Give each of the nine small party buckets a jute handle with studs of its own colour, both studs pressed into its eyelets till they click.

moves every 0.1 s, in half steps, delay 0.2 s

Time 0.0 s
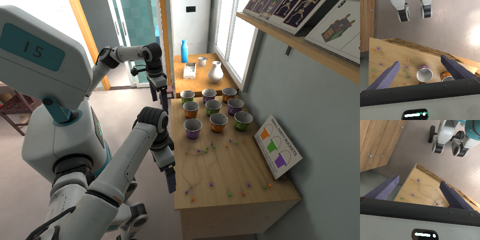C542 R481637325500600500453500588128e454577256 L472623410500600500453500588128e411574450

hold
B500500503
B500500511
B500500522
L499500502 B500500533
R501500503 B500500543
L499500502 B500500552
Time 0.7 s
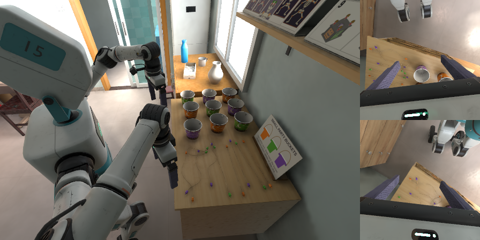C542 R483637330500600500449500586128e457577259 L469623414500600500449500586128e408574451

B500500559
L499500502 B500500566
B500500571
R499500502 B500500574
B500500575
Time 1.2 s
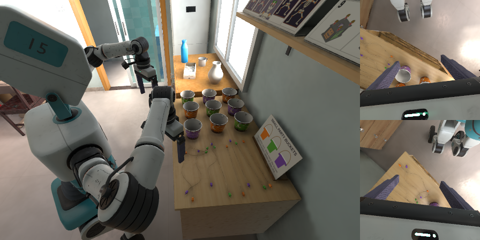C542 R486637355500600500431500572128e475576278 L453623434500600500431500572128e387574456

B500500576
B500500575
B500500571
B500500566
B500500561
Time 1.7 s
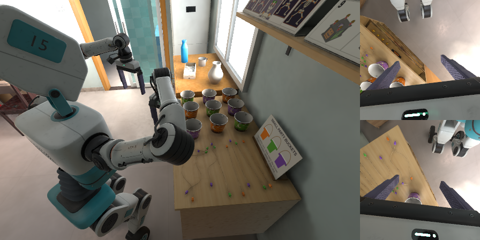C542 R481637387500600500413500549128e494576311 L427623453500600500413500549128e357574455

B500500554
B500500545
R501500498 B500500535
L503500499 B500500525
R501500498 B500500514
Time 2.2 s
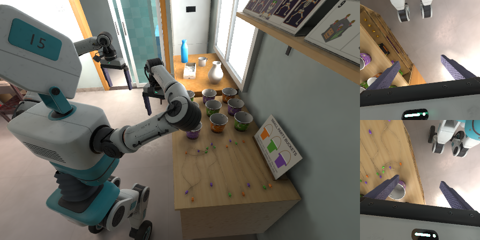C542 R472637409500600500405500530128e501576338 L406623462500600500405500530128e335574449

R501500498 B502500504
B510500500
L502500501 B522500499
B534500500
B545500500
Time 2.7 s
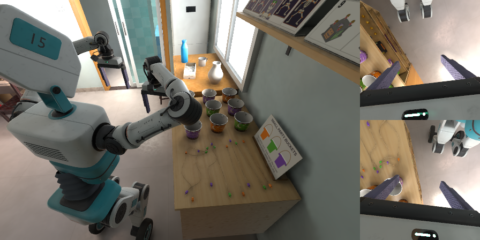C542 R471637414500600500404500527128e502577346 L403623465500600500404500526128e331574448

B553500500
B558500500
B561500500
B561500500
B557500500
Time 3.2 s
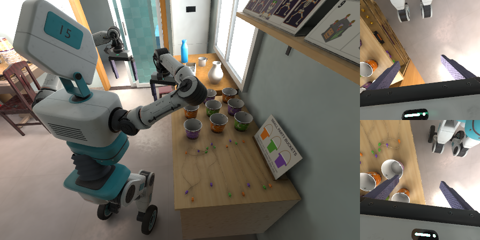C542 R478637441500600500404500527128e509577370 L411623492500600500404500526128e339574473

B551500500
B543500500
B533500500
B521500500
B509500500
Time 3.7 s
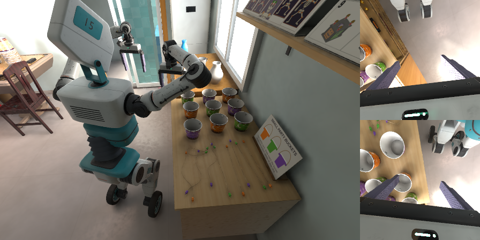C542 R486637469500600500404500527128e517576400 L418623520500600500404500526128e347574502

B501500497
B500500491
B501500484
B503500477
R501500498 B504500470
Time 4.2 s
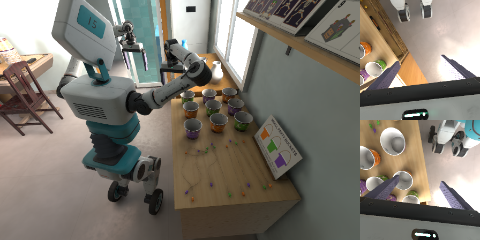C542 R488637471500600500404500529128e518576403 L421623523500600500404500528128e349574508

L501500498 B504500464
B505500458
B505500452
B506500447
R501500498 B506499442
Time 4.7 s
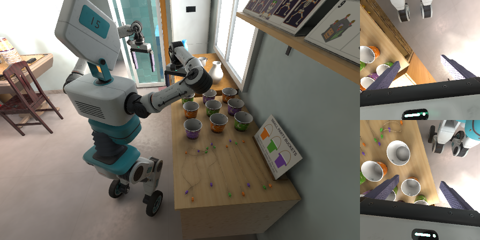C542 R495637459500600500409500541128e516577389 L436623520500600500409500541128e362574514

L502500501 B507499437
L503500499 B507500432
B507500429
B508499426
R501500498 B508499423
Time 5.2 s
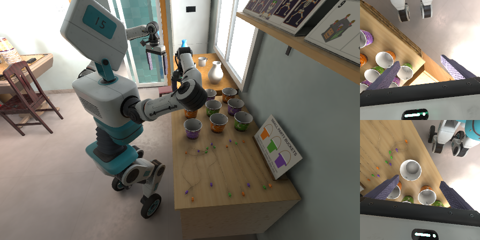C542 R504637436500600500422500562128e508577364 L462623510500600500422500562128e387574522

B508500421
B508500420
B508499419
B509499418
B509499418
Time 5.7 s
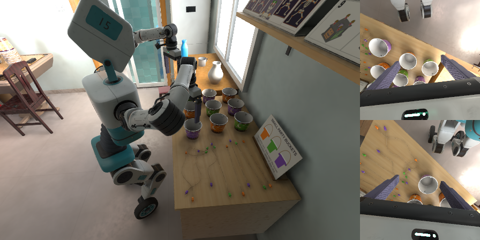C542 R507637406500600500444500583128e489577336 L488623489500600500444500583128e420574523

B508499419
B508500421
B508500423
B508499425
B507499428
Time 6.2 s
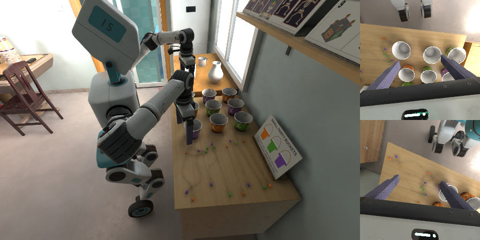C542 R500637375500600500473500596128e461577314 L508623459500600500472500596128e454574513

B507500432
B507500436
B506500440
B505500445
R500500500 B505500451
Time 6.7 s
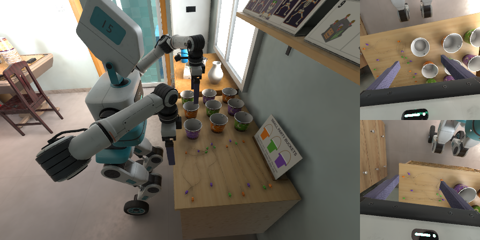C542 R486637352500600500499500600128e432577303 L517623431500600500499500600128e480574496

B505499457
R502500501 L501500503 B504499463
B503500469
B503500475
R501500503 B502500482
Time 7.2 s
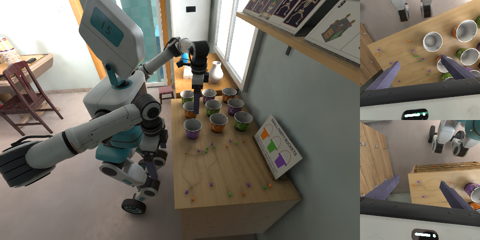C542 R475637339500600500516500599128e412577300 L518623411500600500516500599128e494574481

L502500501 B501500489
hold
hold
hold
hold
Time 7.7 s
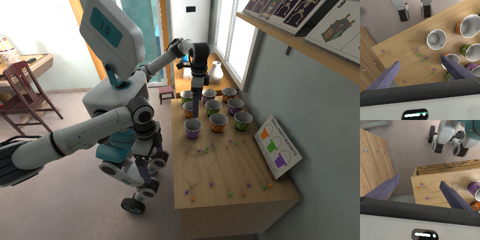C542 R471637336500600500521500598128e405577300 L518623406500600500521500598128e498574476

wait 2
R500500496501504498500
R500498491504512497500
R501498485506522497500
R503498479509530496500
R503498474510538494500
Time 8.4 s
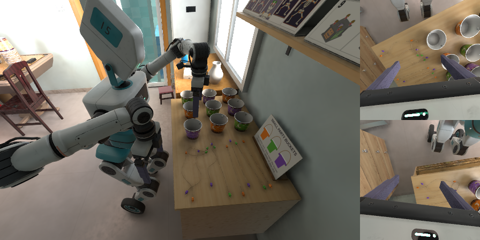C542 R471637335501600501525499597128e404578300 L518623407500600500521500598128e498574477

R504500472515544494500e470538484
R505502471519550494500e468546483
R505506471523554496500e472558480
R508512473526558498500e477568479
R512518477530560500500e488574480
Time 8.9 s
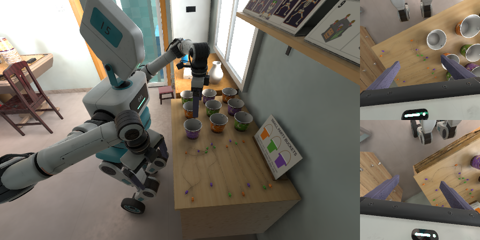C542 R472637328509599513560484579128e397588295 L518623407500600500521500598128e498574477

R516522484534560505500e496578482
R522526494535560510500e507584483
R529530505537556516500e523586487
R538532518538552518500e538586489
R545532531538548523500e553582495
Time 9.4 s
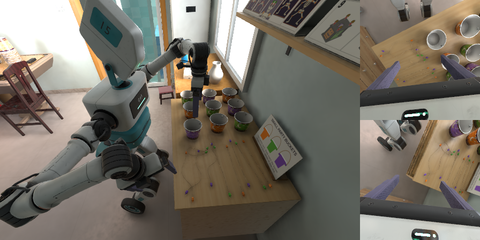C542 R475641323519593532590470532128e395610290 L518623406500600500521500598128e498574477

R552526547535542528500e571574500
R559522559530538532500e586564506
R561516572527534535500e594550512
R558512577519528536500e597534519
R554514568504524534500e595516522
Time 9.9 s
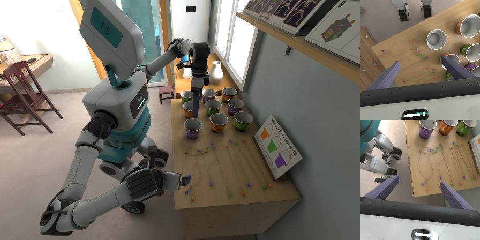C542 R489650333518581555597495476128e412632289 L518623406500600500521500598128e498574476

R551520548491520529500e588496523
R546522532481518526500e579482522
R544520524476518523500e573472524
R542514518472518519500e568464526
R538508514469518515500e561458526
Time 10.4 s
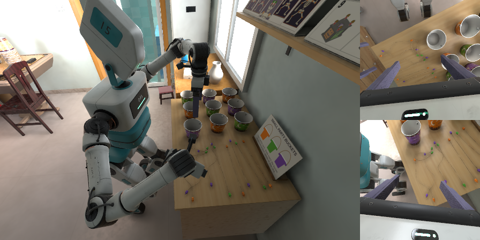C542 R504655349504585553586524454128e439635295 L518623406500600500521500598128e498574476

R535504507469520511500e554456527
R531500501468520508500e548458529
R529496497470518504500e542458527
R525492496471516503500e535460524
R522490494475514500500e527464522 Le500498500
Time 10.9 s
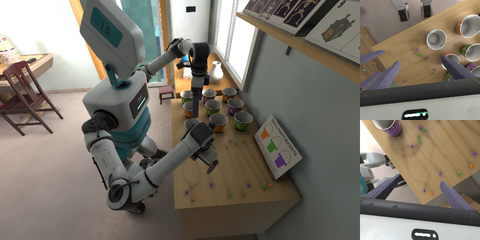C542 R515657352498597526572519433128e456623303 L518623406500600500521500598128e498574476

R518488492479514497500e518468517
R514490492483510498500e516476516
R510492494487508500500e513484514
R506496497e507486508
R503498499498502499500e498496499
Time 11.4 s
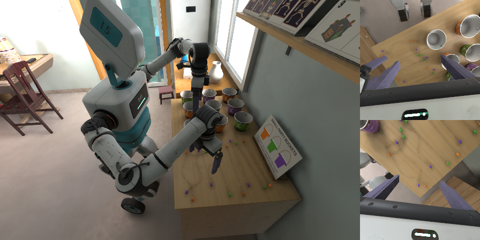C542 R520654350500600503562503421128e462614309 L518623407500600500521500598128e498574477

hold
hold
hold
R503512499500492500492e498492499 L507500504500490500494
R505528498497482501469e496488498 L514504508500476500477
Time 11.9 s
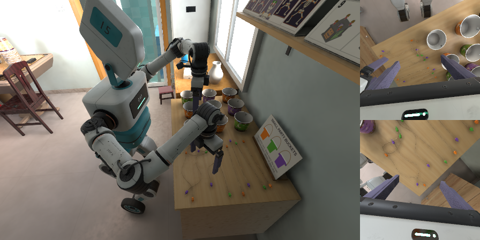C542 R521653350500600500560500420128e463613310 L518623406500600500521500598128e498574477

R511552497497466501500e496492498 L528522515501456498500
R517576498497450501460e497514496 L540544522503438499460
R523600495497438501461e504538500 L553574529503420499465
R526614494496430503460e511546506 L561600531502406496462
R523608495496434503476e510542510 L561620533502402496500e510520510
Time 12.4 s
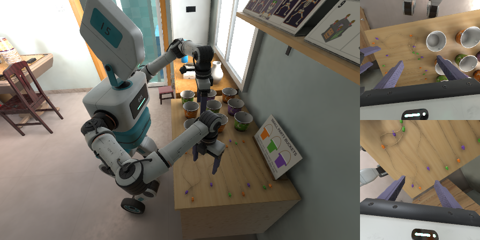C542 R523665349499600498578499437084e463613310 L524628410500600501488499599094e499575478

R521588495497446501488 L561624533502404496479e523546512
R514558496498462499500 L554612530500414496500e530556512
R509534500498476499500 L546598525500428496494e520542504
R504516500 L530564516502450496500
R501504498500498500500 L518538510502472496500
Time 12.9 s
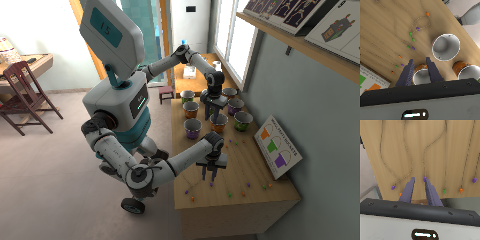C542 R529691348499600495599500487032e466623312 L540660419501600504415498553038e505585482

L510518503499488497500
hold
hold
L500498500500500500500
hold
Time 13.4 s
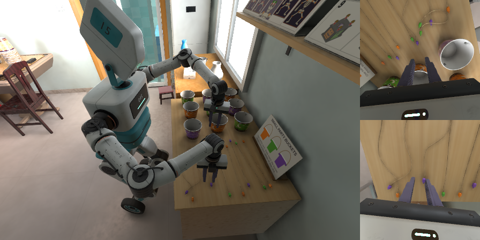C542 R530693348499600495600500492032e466624313 L545670421501600505404500529032e507590482

R500500500500500500497
R504506502
R508514502500498500491
R513526500500496500500
R516534500500496500500
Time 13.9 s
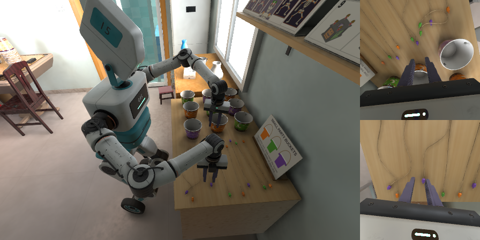C542 R530694348499600495600500492030e466624313 L545670421501600505404500529032e507590482

R512532500500496500500
R506524501
R504512502
hold
R500500500
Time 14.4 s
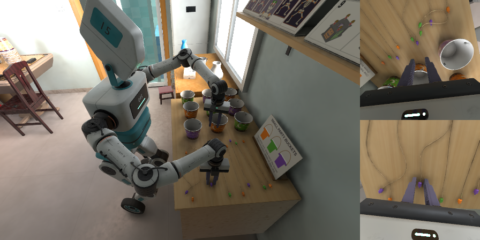C542 R533701348499600495600500495023e468627316 L545670421501600505404500529032e507590482

R498500499500500500477
hold
hold
hold
R503498499
R506484494500504500500
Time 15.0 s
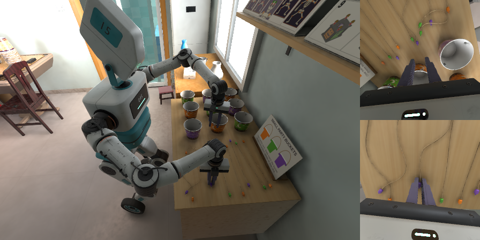C542 R533701348500600495600500495010e468627316 L545670421501600505404500529032e507590482

R510468490500506500500
R512462486500506500500
R513466489500506500500
R508480493498504499500
R504494497498502499500
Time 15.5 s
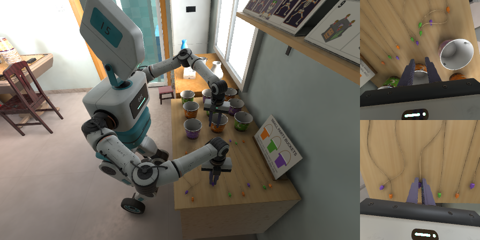C542 R535695346499600495600500492010e469625316 L545670421501600505404500529032e507590482

hold
R500500500
L500502500
L498512495
L496526486
L494548474
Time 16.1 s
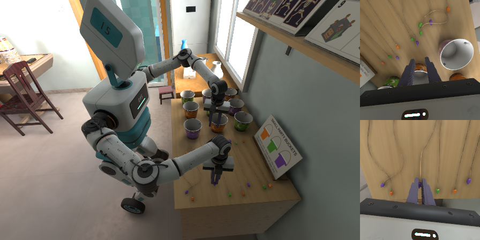C542 R536693345500600494599500490010e469624316 L545670421501600505404500529032e507590482

L493568462
L495578459
L494574460
L493554471
L496534482
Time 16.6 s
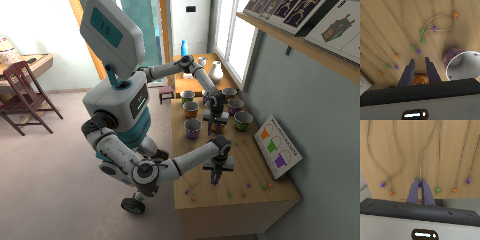C542 R536693345500600494599500490010e469624316 L544682415501600505404499529032e509598474

hold
L501504498
hold
hold
L500504500500500500496
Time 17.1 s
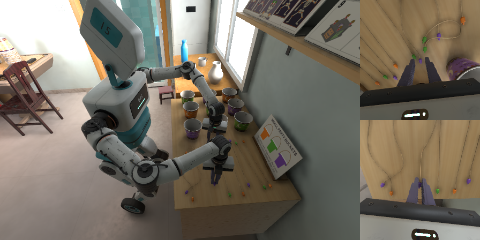C542 R536693345500600494599500490010e469624316 L543693409501600505404500529032e509603469

L500512500500500500487
L500524500
L500532500500500500485
L500530500
L500522500e498502495
Le498500495
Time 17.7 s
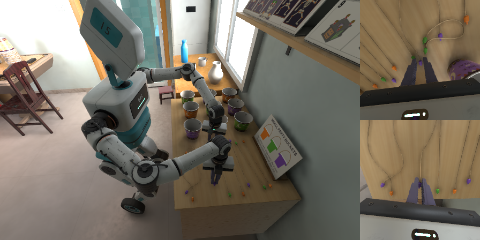C542 R536693345500600494599500490010e469624316 L543698409501600505404499529017e510606469

L500520500502500501484
hold
hold
L495520504
R503498499 L495518504
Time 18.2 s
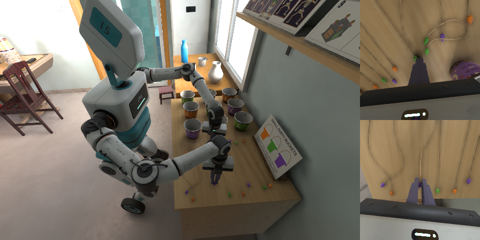C542 R536693345500600494599500490010e469624316 L544698409502600505404501529000e509605468

R502488501 L496506503
R501476503502500501500 L497486501499500502500
R501452510 L499448490497500501500
R501426523504500500500 L498408478496498500500
R499406536507496499500 L496384477495494502500
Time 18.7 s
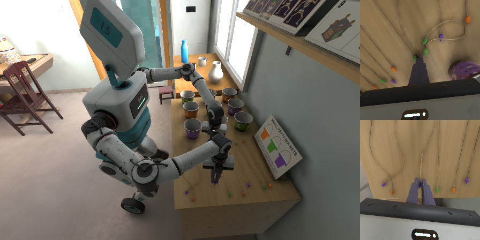C542 R536690346500600495599500490010e469623316 L543698409501600505404500529000e509604468

R491398545507488499500 L495374484495488502500
R475404555504472502500 L495382509496470500500
R460418565502454501500 L492400539497452501500
R447444580500438500500e501460507 L491430563499434502500e482444558
R433468593499426502500e503464511 L491460575499418502500e480450566
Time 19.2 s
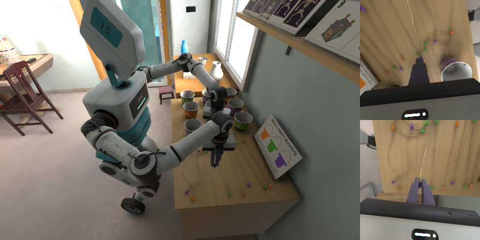C542 R534665356500600500600500501010e471612318 L542667406501600500401501516000e506590471

R428486600501420503500e512484520 L488482580500412500500
R429498605501418503500e519496528 L488496580499412502500
R430502608501418503500e525496538 L487500577499410502500
R431502610501418503500e524478547 L486500576501410503500
R432502613501418503500e527474560 L483500573502410501500e482492563
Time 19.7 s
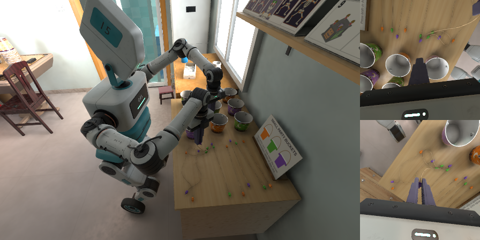C542 R516656382501600499575500566010e473605323 L539656426501600499417501444000e500578490

R435502615502418501500 L482500570502410501500e485508569
R439502620502418501500 L481502569501412503500e485514569
R442504619502420501500 L476504565501412503500e483514566
R452520608502428501500 L475518555500420500500e485520560
R463540594502438501500 L475538546502432501500e491526550
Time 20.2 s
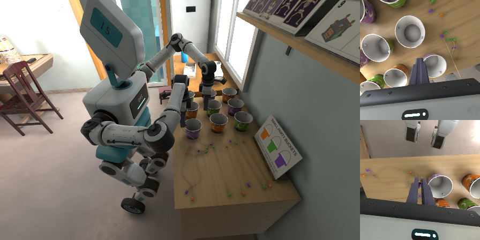C542 R497657414500600499505501600010e481601342 L534657446500600500489500401000e494576509

R476562569502456501500 L480564532502450501500e503538536
R486576542500474500500 L487576520502470501500e513544523
R495562518501488498500 L493562508500486500500
R498540504503496499500 L499540502500496500500
R501520498 L500518500
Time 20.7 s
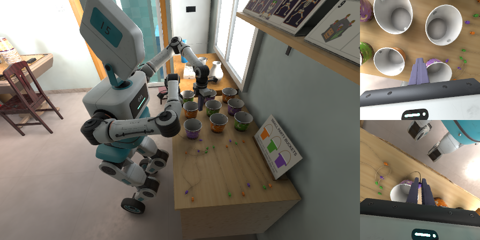C542 R488670436500600499455501589010e486608362 L528669457500600500544500410000e493585522

L500506500
R500500500
hold
R500498500 L500498500500502500521
R504490497500502500500 L497486505500510500500
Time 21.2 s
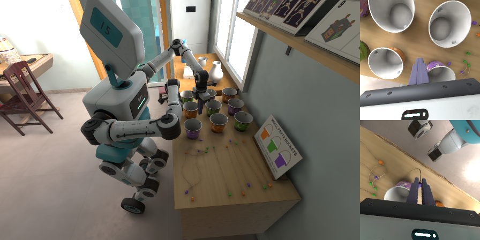C542 R488675437500600500454500589010e486611362 L528675458500600500546500411000e494587522

R509478496501506498500 L492476514500522500523
R526458489503514495500 L483478527502542501500
R546438482505522491500 L477486538502562501509
R567424473507532488500 L471494548503580504500
R582414467510542485500 L466498559503592504503e466520550
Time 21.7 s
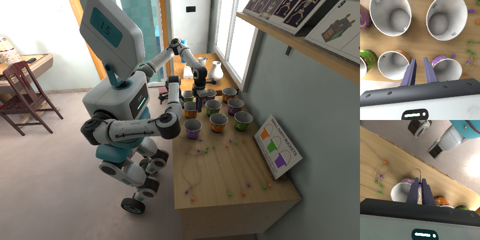C542 R492668435503600502461500592010e486608360 L525671462500600501522501403026e492587526

R590408465513546484500 L463500560503598504500
R592408461513544484500 L464500558502596505500
R591410463515544485500 L469500554502586505500
R585408464517542486500 L474500543502572505503
R568408471513534489500 L482500529503550504500
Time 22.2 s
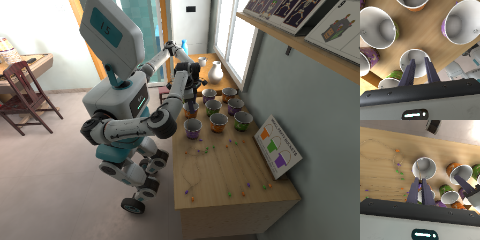C542 R516643425518598509499491600010e482597351 L516670478498600503439501421029e482594540

R550410479509524491500 L489500519501530503500
R528410490505514496500
R511410497502506496500
R501414498501502498500 L500500500500500500500
R494420499501504503500
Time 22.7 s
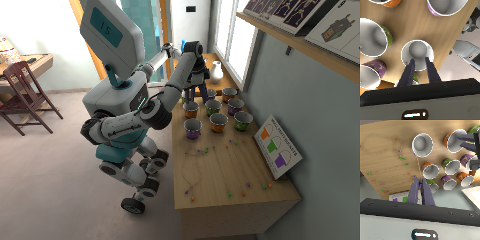C542 R530618420527595513523481595010e478586351 L512670484497600504416500446032e477600546

R482436499500510504500e476454528
R469454499501516507500e473454517
R462474495501520510500e475464504
R457490495500524512500e479472497
R455498494502524513500e479472493
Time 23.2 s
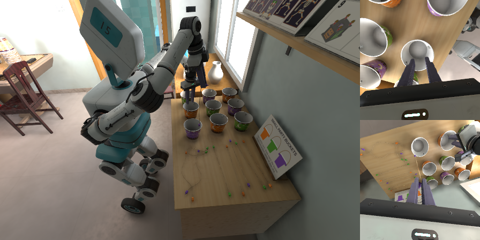C542 R526601419525596511531481593010e472574358 L512670484497600504416500446032e477600546

R455500496502524513500e481476494
R455500496500526513500e478476499
R455500496498526512500e476474498 L500500500
R455500496499524511500e481482497
R455500496500524512500e487488495
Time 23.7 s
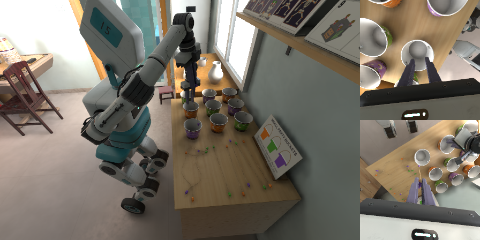C542 R513599418515599506556486582010e466566357 L512670484497600504416500446032e477600546

R457500495498524512500e483484498
R457502495498524512500e478478499
R455510496499526511500e479484493
R456524497497524510500e489494487 Le499492497
R465546497497520510500e499502481
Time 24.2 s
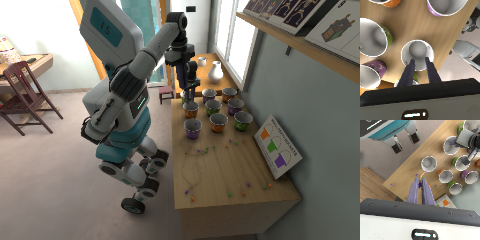C542 R500600416506600502575494566010e460561356 L512670484497600504416500446032e477599546

R474566497498514508500
R486582497500508504500
R497592496
R510596485500500500500
R520596468
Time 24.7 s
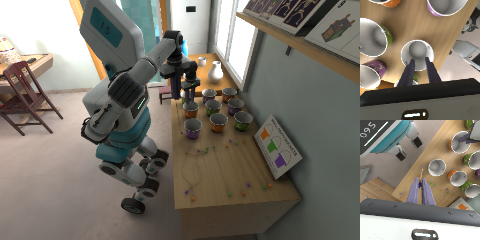C542 R493617416500600500584500554010e460562350 L512670484497600504416500446032e476599546

R539594441
R554594418
R564594398
R572590389
R571574391
